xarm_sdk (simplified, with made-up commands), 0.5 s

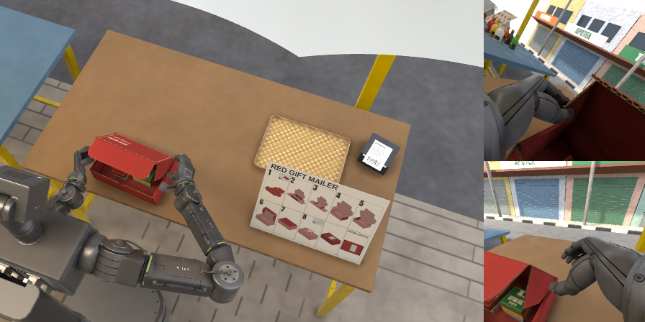R 479 -189 1011, 23 65 -72, 97 -8 24, 48, tips 12 9 104, 18 69 105, 3 69 105, -11 70 102, -23 72 92. L 477 119 938, 89 -43 -16, -46 -88 -14, 0, tips 14 -31 104, 20 -43 106, 4 -41 105, -11 -39 102, -23 -40 91. Base. Camera -167 -603 2533, 44 12 -89, 33 -94 4
right.set_servo_cartesian([479.0, -189.2, 1011.1, 161.6, -40.3, 97.6])
right.set_gripper_position(502)
right.move_thumb(12.4, 9.1, 104.1)
right.move_index(18.1, 69.2, 105.0)
right.move_middle(3.3, 69.4, 105.2)
right.move_ring(-10.7, 69.7, 101.8)
right.move_little(-23.0, 72.2, 91.8)
left.set_servo_cartesian([477.5, 118.7, 938.2, -138.5, -77.7, -68.2])
left.set_gripper_position(0)
left.move_thumb(14.2, -30.8, 104.4)
left.move_index(19.7, -43.3, 105.9)
left.move_middle(3.5, -41.4, 105.1)
left.move_ring(-10.8, -38.7, 102.3)
left.move_little(-22.8, -40.1, 91.4)
base.move(0.0, 0.0, 0.0)

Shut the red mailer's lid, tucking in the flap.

right.set_servo_cartesian([479.4, -149.3, 1028.1, 172.3, -26.8, 110.2])
right.set_gripper_position(525)
right.move_thumb(12.6, 7.8, 104.1)
right.move_index(18.0, 70.2, 104.9)
right.move_middle(3.3, 70.4, 105.2)
right.move_ring(-10.6, 70.7, 101.8)
right.move_little(-22.9, 72.7, 91.8)
left.set_servo_cartesian([477.3, 118.5, 937.8, -137.9, -77.7, -69.2])
left.move_thumb(9.5, -48.3, 97.3)
left.move_index(16.7, -32.3, 101.9)
left.move_middle(3.8, -37.7, 103.2)
left.move_ring(-10.3, -37.4, 102.2)
left.move_little(-22.9, -40.1, 91.4)
base.move(-0.1, 0.1, 0.0)
